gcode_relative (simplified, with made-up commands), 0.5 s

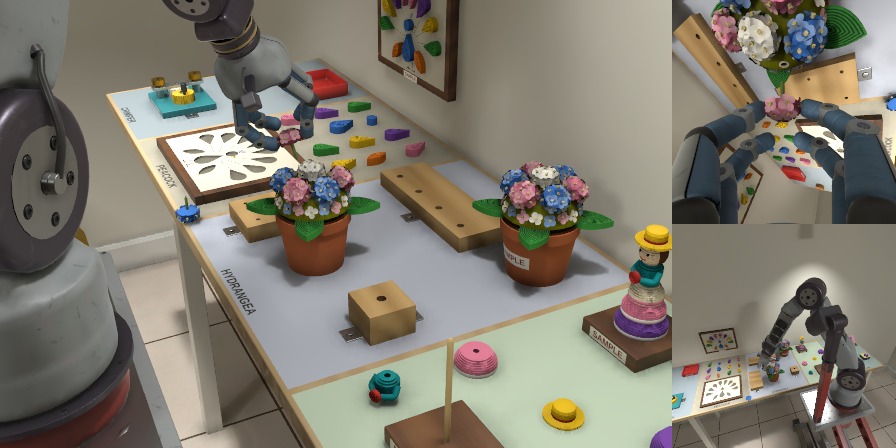R 633 394 172, 43 22 -88, -86 38 -33, 29, tips 18 -23 146, 18 22 147, -18 17 145, -18 -18 145. Base. Camera 304 -577 585, 33 81 -48, 92 -39 -4

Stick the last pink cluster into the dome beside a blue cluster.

G91 G1 X0.7 Y-6.2 Z-12.3 A-0.1 B0.4 C-0.7 S14.6
